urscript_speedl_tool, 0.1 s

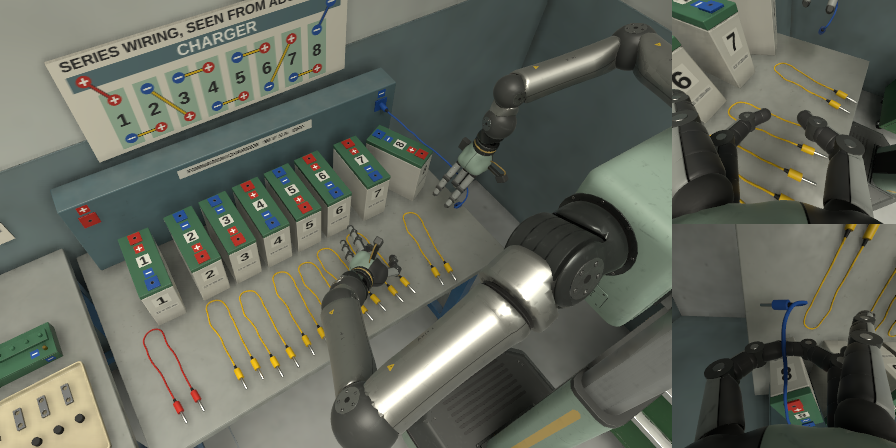R 366 1022 849, -15 99 1, -74 -11 -67, 0, tips 0 -8 129, 23 84 143, 0 3 130, -23 78 145. L 143 1041 634, 42 52 74, 85 7 -52, 30, tips 0 25 145, 23 -101 130, 0 -23 146, -23 -103 129. Base. Camera 1918, 2 82 57, 100 -2 0

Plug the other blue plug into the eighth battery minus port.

speedl(in_tool([0.004, -0.003, 0.000, 0.02, 0.06, 0.06]), a=5) # right
rq_move(255) # right
set_thumb([0.000, 0.000, 0.000]) # right
set_index([0.000, 0.000, 0.000]) # right
set_middle([0.000, 0.000, 0.000]) # right
set_ring([0.000, 0.000, 0.000]) # right
speedl(in_tool([0.000, 0.000, 0.000, 0.00, 0.00, 0.00]), a=5) # left
rq_move(193) # left
set_thumb([0.000, 0.000, 0.000]) # left
set_index([0.000, 0.000, 0.000]) # left
set_middle([0.000, 0.000, 0.000]) # left
set_ring([0.000, 0.000, 0.000]) # left
set_base([0.000, 0.000, 0.00])
